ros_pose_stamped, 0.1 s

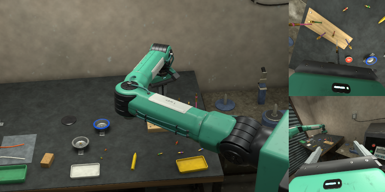R 467 -105 393, 29 96 -7, 96 -28 4, 110. L 451 752 142, 0 0 -100, -86 50 0, 7. Camera -932 -113 1280, 68 47 -57, 54 -84 -4
right_pose: {position: {x: 0.4671, y: -0.1048, z: 0.3933}, orientation: {x: -0.579, y: -0.448, z: -0.554, w: 0.396}}
right_gripper: {position: 0.1100}
left_pose: {position: {x: 0.4506, y: 0.7518, z: 0.1421}, orientation: {x: -0.498, y: 0.867, z: -0.001, w: 0.002}}
left_gripper: {position: 0.0073}

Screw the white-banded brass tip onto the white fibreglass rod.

right_pose: {position: {x: 0.4673, y: -0.1046, z: 0.3932}, orientation: {x: -0.578, y: -0.448, z: -0.554, w: 0.396}}
left_pose: {position: {x: 0.4506, y: 0.7515, z: 0.1415}, orientation: {x: -0.356, y: 0.935, z: -0.002, w: 0.002}}
left_gripper: {position: 0.0000}
